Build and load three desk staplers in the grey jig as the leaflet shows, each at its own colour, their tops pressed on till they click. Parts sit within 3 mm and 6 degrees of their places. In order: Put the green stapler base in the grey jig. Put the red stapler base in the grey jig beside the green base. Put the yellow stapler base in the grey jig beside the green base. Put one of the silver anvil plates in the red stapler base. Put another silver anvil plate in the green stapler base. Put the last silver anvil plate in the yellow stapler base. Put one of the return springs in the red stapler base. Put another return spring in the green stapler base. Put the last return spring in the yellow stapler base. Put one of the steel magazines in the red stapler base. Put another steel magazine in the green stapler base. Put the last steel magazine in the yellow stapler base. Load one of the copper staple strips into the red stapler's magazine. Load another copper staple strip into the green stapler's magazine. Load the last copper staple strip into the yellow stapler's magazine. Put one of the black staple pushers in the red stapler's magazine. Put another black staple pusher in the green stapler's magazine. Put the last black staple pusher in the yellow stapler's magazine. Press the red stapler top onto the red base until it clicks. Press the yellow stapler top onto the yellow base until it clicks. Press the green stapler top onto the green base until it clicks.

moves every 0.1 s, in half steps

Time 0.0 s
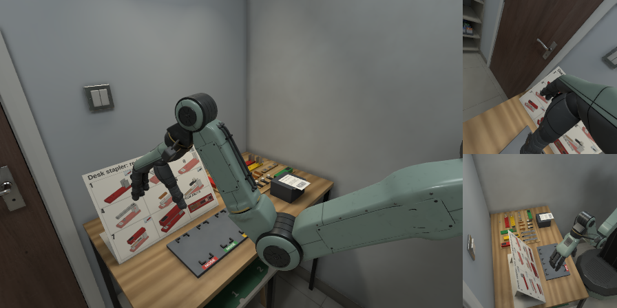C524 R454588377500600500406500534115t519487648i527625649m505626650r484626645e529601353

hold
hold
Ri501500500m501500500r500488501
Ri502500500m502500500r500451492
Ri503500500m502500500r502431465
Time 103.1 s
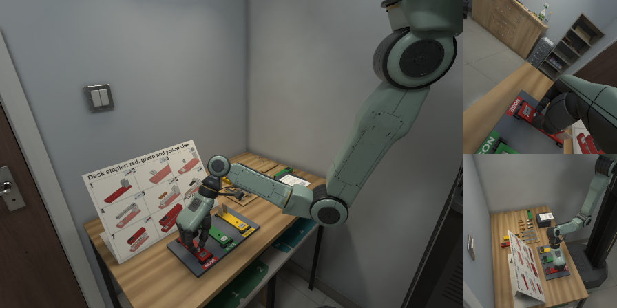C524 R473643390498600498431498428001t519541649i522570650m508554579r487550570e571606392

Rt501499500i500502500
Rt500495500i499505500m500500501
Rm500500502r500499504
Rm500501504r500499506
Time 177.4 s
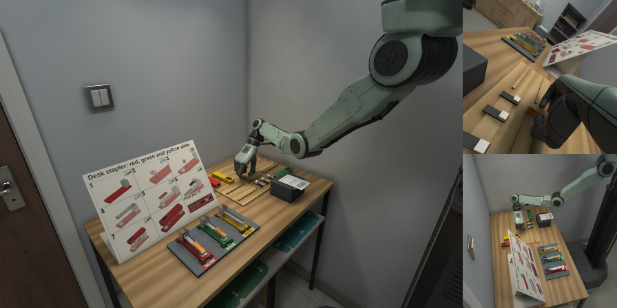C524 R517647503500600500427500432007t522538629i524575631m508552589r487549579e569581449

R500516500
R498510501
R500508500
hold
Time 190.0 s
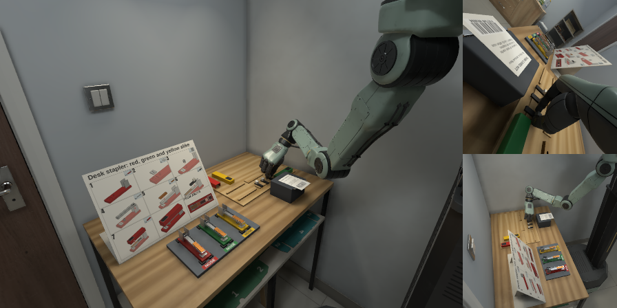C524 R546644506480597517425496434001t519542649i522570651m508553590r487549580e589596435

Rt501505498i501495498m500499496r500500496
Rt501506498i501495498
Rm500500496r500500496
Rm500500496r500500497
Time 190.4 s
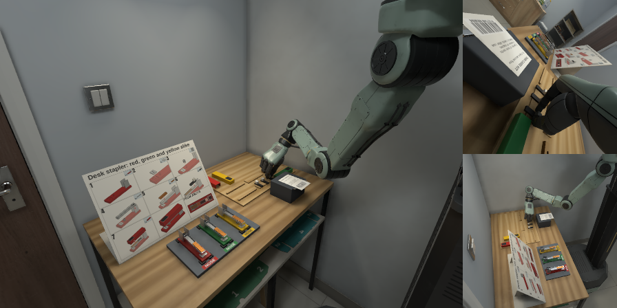C524 R546644506480597517425496434000t520542648i522570650m508552585r487549576e589596435

Rt500505499m500500496r500500497
R500498500m500500497r500501497
R500484500
R495470496
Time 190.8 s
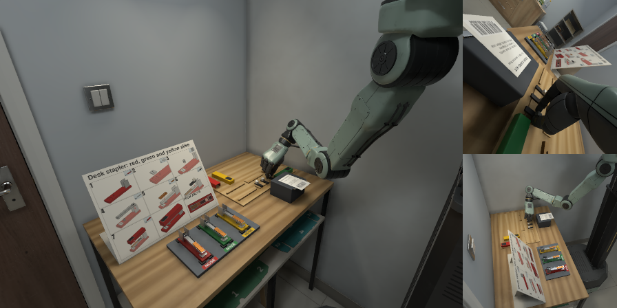C524 R546643506480597517425496434000t519542648i522570650m508552581r487549572e589595435

R478464471
R457464444
R436470418503500501500
R425476402
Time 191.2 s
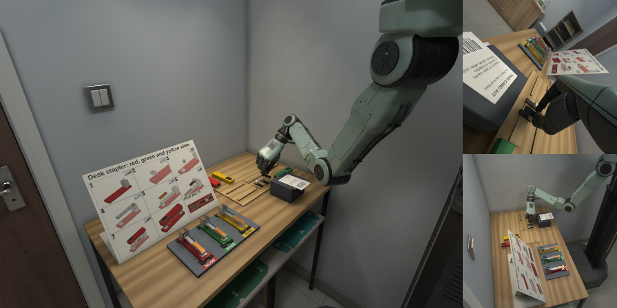C524 R537635495480596518425497434000t519543648i522570650m508552581r487550572e586600427

R420482395502500504500
R420484395
R420488395500500504500
R420490395500500504500
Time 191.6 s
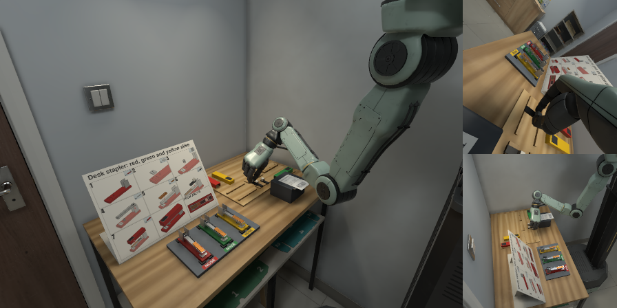C524 R520632472479596520425497434000t519543648i522570650m508552581r487550572e584606411

R420490395502500504500
R420490395503500505500
R420492395
R420496395501500506500
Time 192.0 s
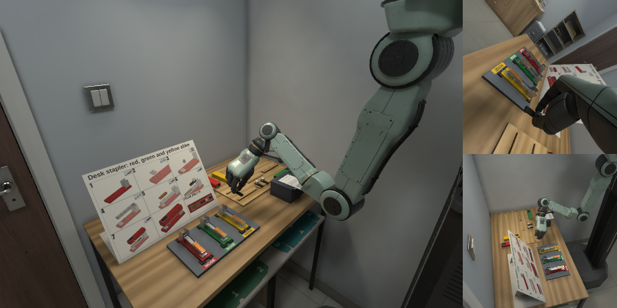C524 R502629449477595522424497435000t519543648i522570650m508552581r487550572e584608398

R419496394
R419496394503500505500
R420498395503500505500
R420500395
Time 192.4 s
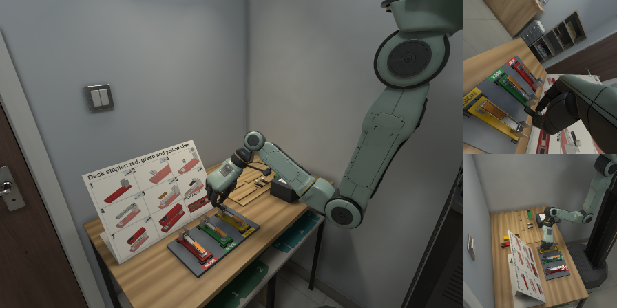C524 R485629426476594525424497435000t519543648i522570650m508552581r487550572e584609392

R420504395500500504500t502505499m500501499
R421506397501500506500
R433510411
R447516431
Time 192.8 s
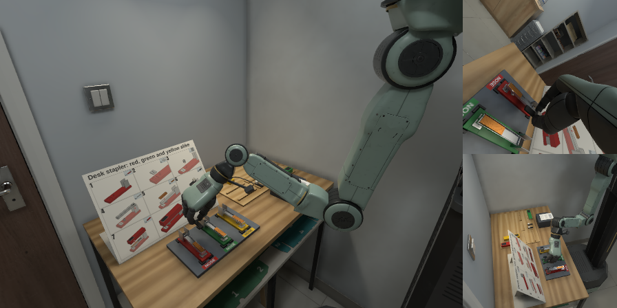C524 R469630405474593526424497435000t520543649i522570650m508553580r487550572e579608389

R467520459
R483522480
R494516494501498502500
hold
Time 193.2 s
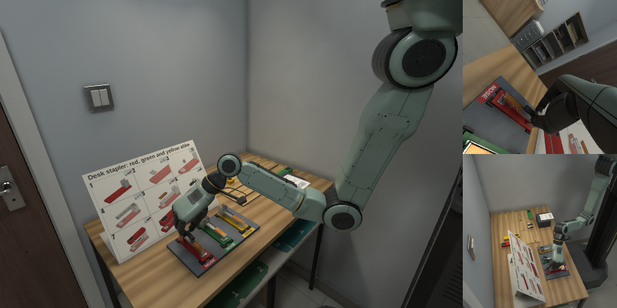C524 R464634399473593526424496435000t520543649i522570650m508553580r487550572e578608388

R500502500
hold
R498502501
R498508501502498499500
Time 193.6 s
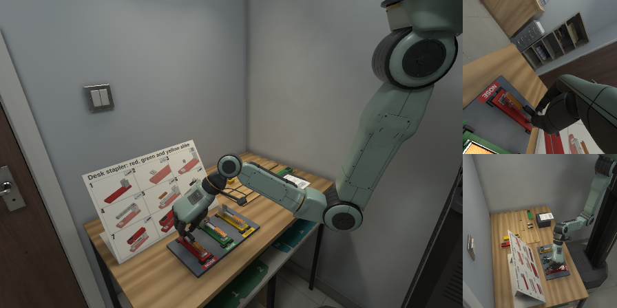C524 R464634399473593526425496434000t520543649i522570650m508553580r487550572e578608388

R498512501503496496500
R497512499
R498510501
R500508500
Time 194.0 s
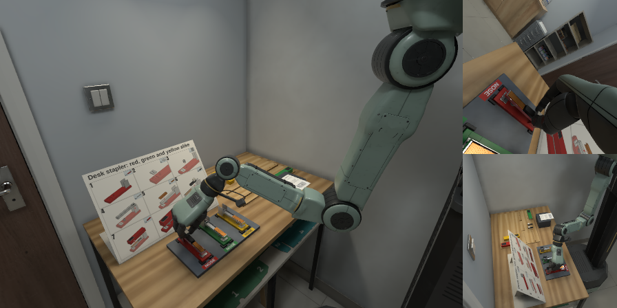C524 R463637399474593526426498433000t520543649i522570650m508553580r487550572e578608388

R502506499
R502506499496500497500
R500504500494500494500
R496502502494500492500
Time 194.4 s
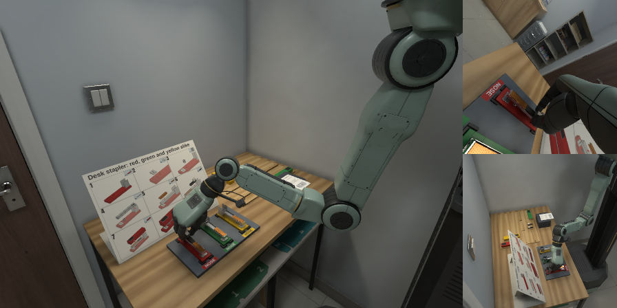C524 R464638399476594524426498433000t520543649i522570650m508553580r487550572e577608389

R497504504491500491500
R497504504491500491500
R498502501492500493500
Rt500505499
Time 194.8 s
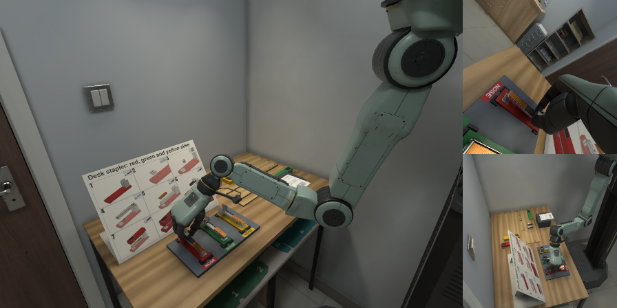C524 R463639399482597518426498433000t520543649i522570650m508553580r487550572e573607390

hold
hold
Rt500502499i500498499
Rt501500500i500499500
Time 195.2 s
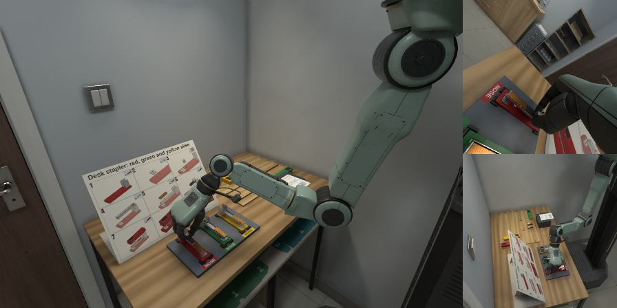C524 R463639399482597518426498433000t520542649i522570650m508553580r487550572e573607390

Rt500499500i500501500
hold
Rt500499500i500501500
Rt500499500i500501500
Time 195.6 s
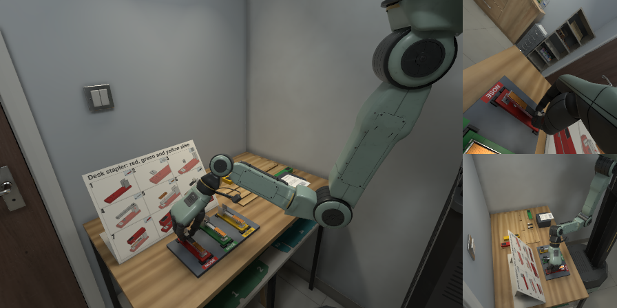C524 R463639399482597518426498433002t520541649i522571650m508553580r487550572e573607390

Rt500497500i499503500
Rm500500501r500500501
Rm500500503r500499504
Ri500501500r500499506
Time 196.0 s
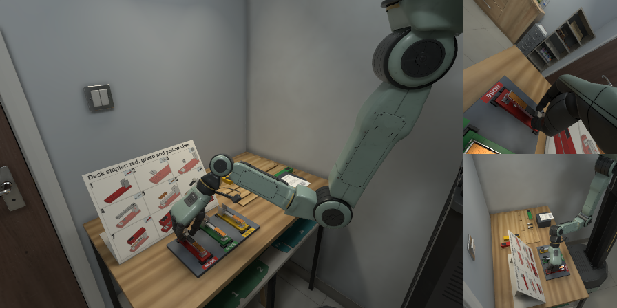C524 R463639399482597518426498433006t520538649i521574650m508553582r487549573e573607390

Rm500500503r500499505
Rm499500503r500500504
hold
Rm500500503
hold
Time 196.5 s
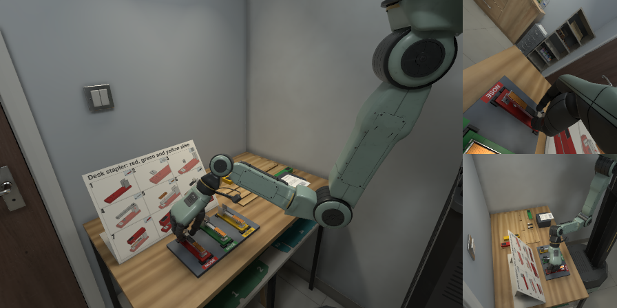C524 R463639399482597518426498433006t520538649i521574650m508553586r487549579e573607390

Rm500500502
Rm500500502
R501488502t500498500i500502500
R501466502m500499502
R510456515
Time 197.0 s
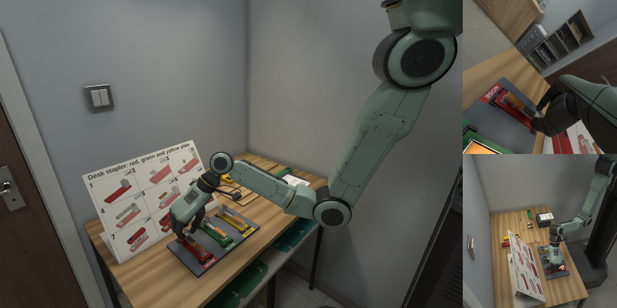C524 R463635399482597518426498433008t520537649i521576650m508553589r487549579e572607391

R530462539t500499500
R550474564500500500500
R566484585501500502500
R571492596
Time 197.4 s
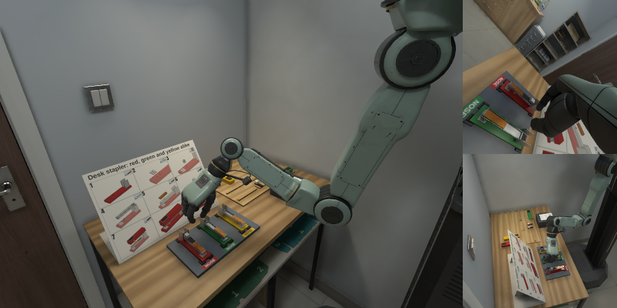C524 R473629412480596518426497433009t520536649i521576650m508552590r487549579e576607393

R574496597503500501500
R574498597
R574502597
R574502597503502501500
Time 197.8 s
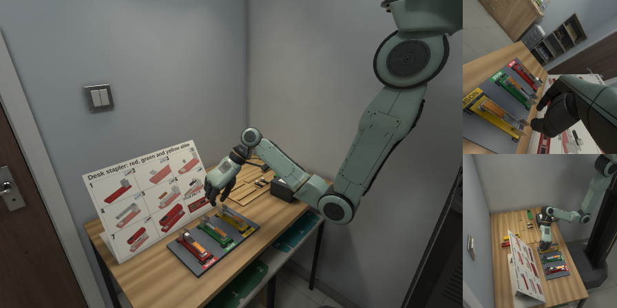C524 R489628433479596519426497433009t520536649i521576650m508552590r487549579e581608396

R572504598
R574506597503500501500
R575506598503500501500
R573508599
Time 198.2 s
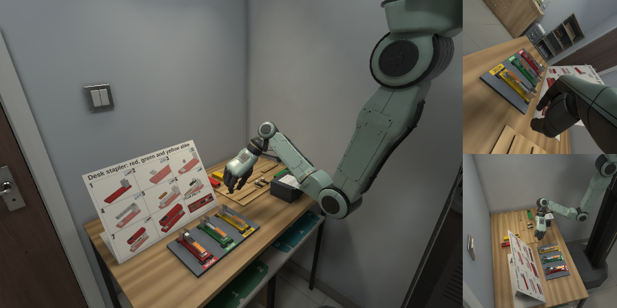C524 R505629454477595520426496433009t520536649i521576650m508552590r487549579e583607402

R572510598503502501500
R574510597
R574512597503500501500
R572514598
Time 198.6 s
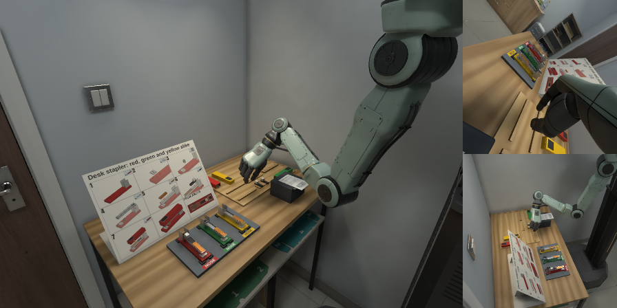C524 R521631476475594521425495434009t520536649i521576650m508552590r487549579e585605412

R572518598502502499500
R567520587502502499500
R554522571
R538524550502500499500
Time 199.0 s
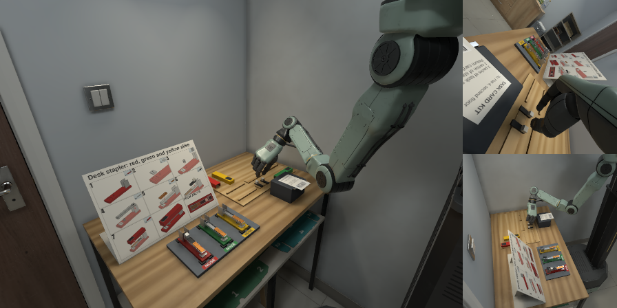C524 R534635493474594522425495434009t520536649i521576650m508552590r487549579e587601424

R519526526
R507520510
hold
hold
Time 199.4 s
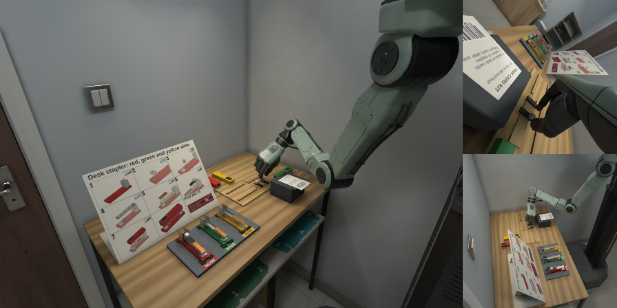C524 R538639498474594522425495434009t520536649i521576650m508552590r487549579e588600426

hold
R500510500502500499500
R498520501
R497520499500498500500
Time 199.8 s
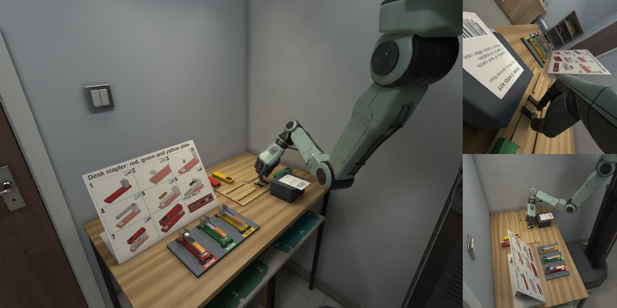C524 R538641498475594523425496434009t520536649i521576650m508552590r487549579e588601426

R500516500
R500512500
R500508500
hold
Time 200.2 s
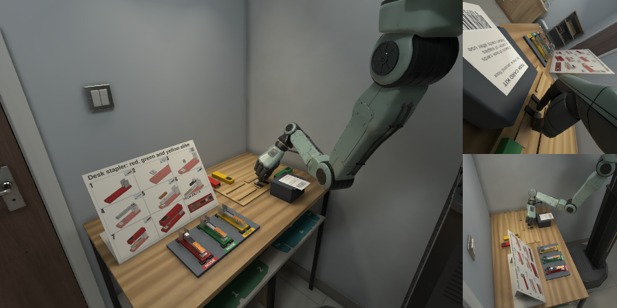C524 R538644498475594523426496433009t520536649i521576650m508552590r487549579e588601426

hold
hold
Rt500504500i500497500
Rt500506500i500496500
Ri500496500
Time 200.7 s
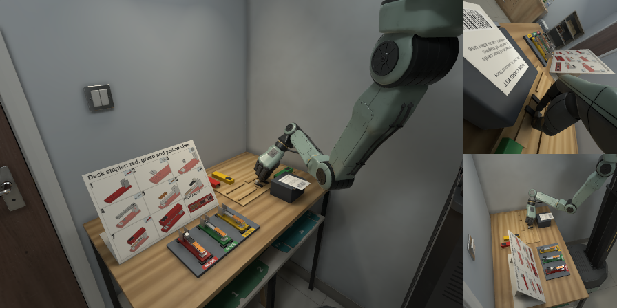C524 R538644498475594523426496433005t520539649i521574650m508552590r487549579e588601426

Rt500505500i501495500
Rt500505500i501495500
Rt500502500i500497500
Rt500503499i500497499m500500499r500500499
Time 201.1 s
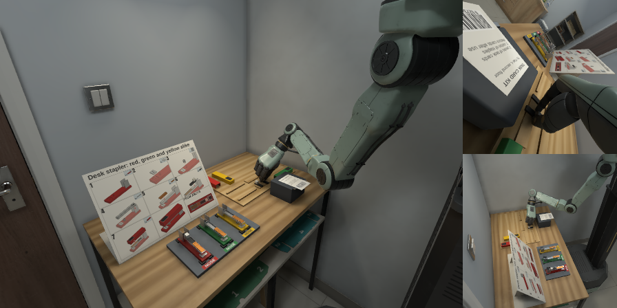C524 R538644498475594523426496433000t520542649i521571651m508552590r487549579e588601426

Rt500505498i500495498m500500496r500500496
Rt500507498i501493498
Rm500500496r500500496
Rm500500496r500500497
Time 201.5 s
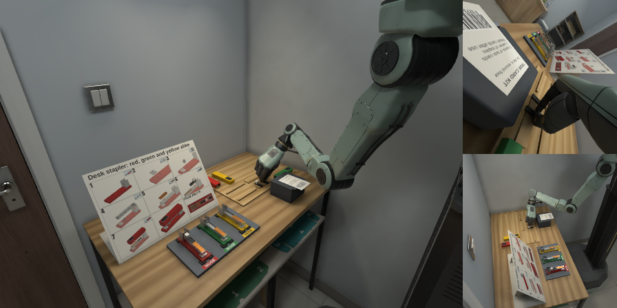C524 R538644498475594523426496433000t519543649i521570650m508552585r487549575e588601426

Rm500500496r500501497
hold
R500492500m500501497r500501498
R500476500
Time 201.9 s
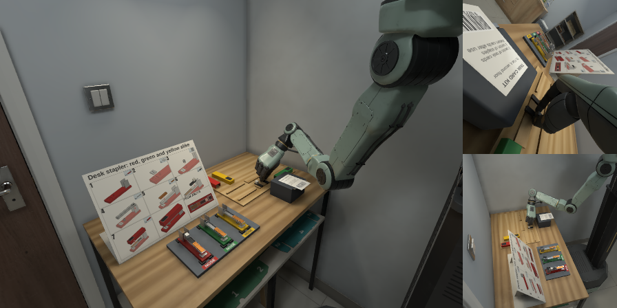C524 R538643498475594523426496433000t519543649i521570650m508553581r487550572e588601426

R490464485
R471460459501500502500
R453464432
R440472412504500503500
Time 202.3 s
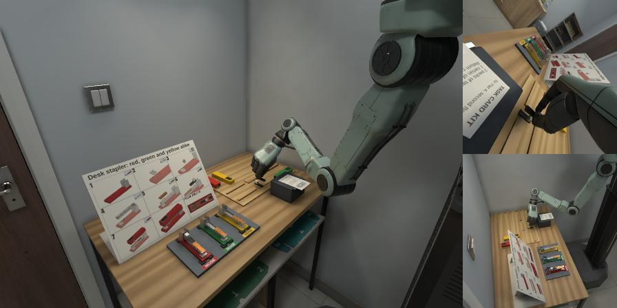C524 R530635487474594524426496433000t519543649i521570650m508554580r487550571e587603420

R431478401
R429482395502500504500
R427484396503500505500
R427488396503500505500
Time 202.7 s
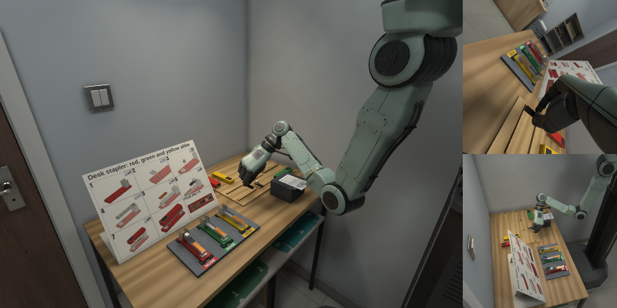C524 R515631465472592527425497433000t519543649i521570650m508554580r487550571e586607404

R427490396501500506500
R429492395501500506500
R429494397503500505500
R428496398503500505500
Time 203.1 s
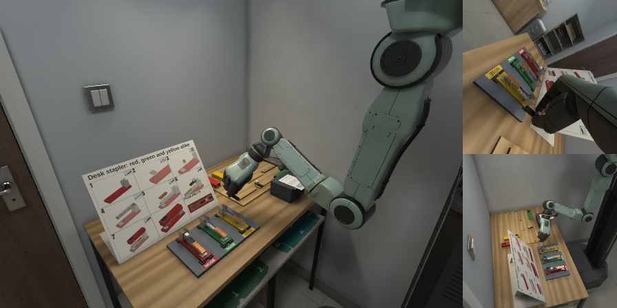C524 R499629442470591529425497434000t519543649i521570650m508554580r487550571e589609392

R427500396503498505500
R428504398501498506500
R435506408501500506500
R448512423
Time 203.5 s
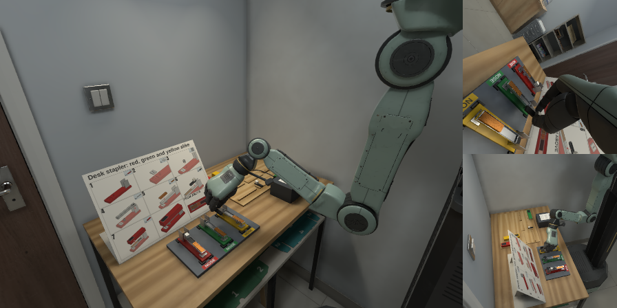C524 R486629423468590531425496434000t519543649i521570650m508554580r487550571e591610387

R461518444500498504500
R477524469t502506498
R490522490
R497512499
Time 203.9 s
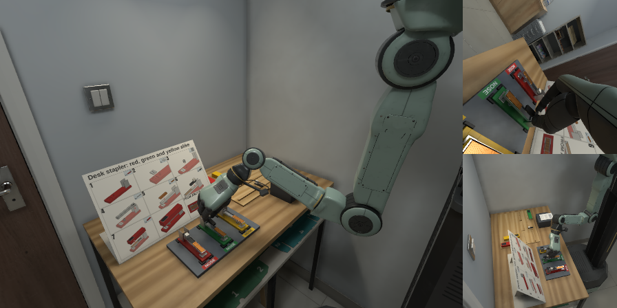C524 R480634415467589531426495433000t520543649i521570650m508554580r487550571e592610386

R500504500500500500500
hold
hold
R500508500498496501500
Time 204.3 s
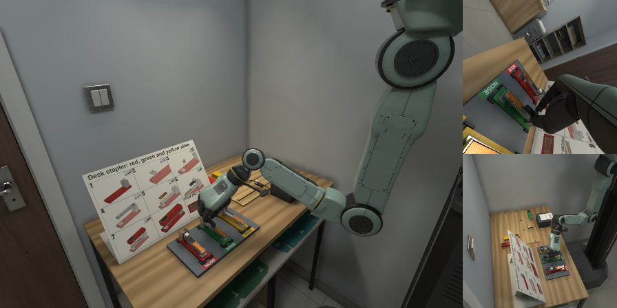C524 R480634415466589530426495433000t520543649i521570650m508554580r487550571e592610386

R501514502496494502500
R501514502
R500510500500498500500
R499508498
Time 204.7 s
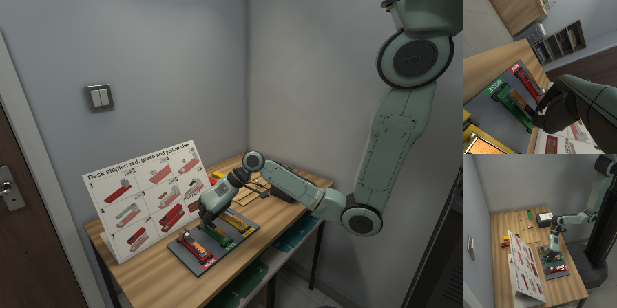C524 R480637415465589528428494431000t520543649i521570650m508554580r487550571e592610386

R500506500
R500504500496500497500
R500502500493500495500
R498502501492500493500
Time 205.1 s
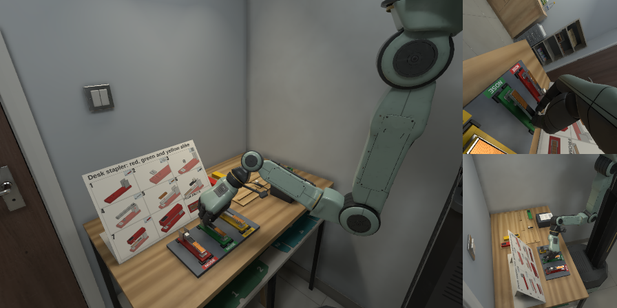C524 R480638415467591525428493431000t520543649i521570650m508554580r487550571e591610386

R497504504493500490500
R497504504493500490500
R497502504494500492500
R499502503495500496500
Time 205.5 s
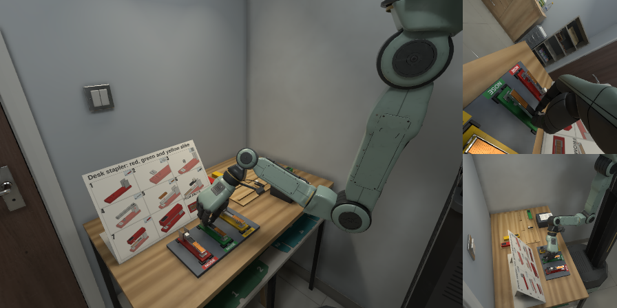C524 R480639415473594521427494432000t520543649i521570650m508554580r487550571e587609389

R500500500
hold
Rt500506499
Rt500505499i501495499
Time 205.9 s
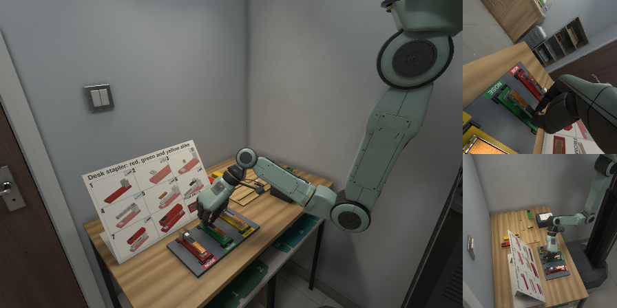C524 R480639415473594520427494432000t520543649i521570650m508554580r487550571e586609389

Rt500502500i500499500
Rt500500499i500501500
Rt501499500
Ri500501500
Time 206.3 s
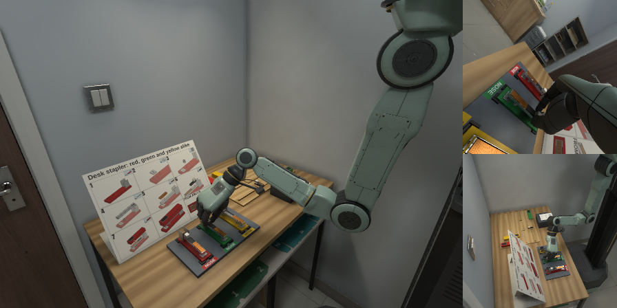C524 R480639415473594520427494432002t520541649i521571651m508553580r487550571e586609389

Rt500499500
Rt500497500i500503500
Rt500496500i499504500
Rt500497500m500500502r500499503
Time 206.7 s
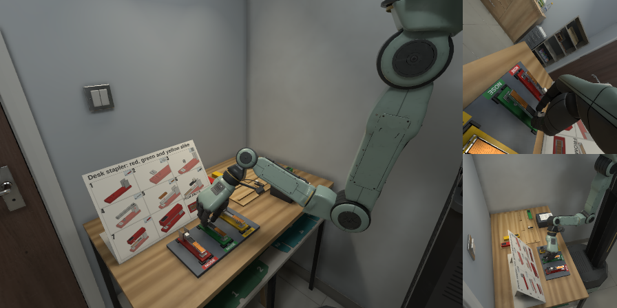C524 R480639415473594520427494432006t520538649i521574651m508553580r487550571e586609389

Rr500499505
Rt499500500m500500503r500499506
Rr500499505
Rm500500503
